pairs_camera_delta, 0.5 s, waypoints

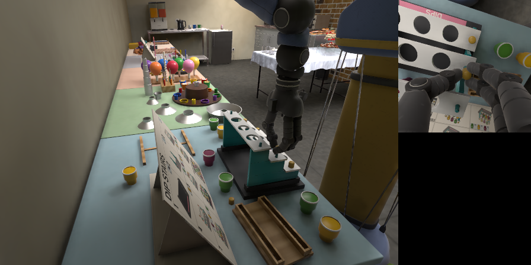R 240 38 690, 2 89 46, 42 41 -81, 5, tips 0 -15 176, 15 13 178, -15 12 178. Base. Camera 543, -3 -88 -47

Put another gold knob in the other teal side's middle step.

position x=+0 y=+6 z=+5 rotation rx=-0.1 ry=-0.1 rz=+0.0 grip=-5 thumb thumb_x=+0 thumb_y=+7 thumb_z=-2 index index_x=+0 index_y=-6 index_z=-2 middle middle_x=+0 middle_y=-4 middle_z=-2 | base forward=+0 left=+0 turn_left=+0.0
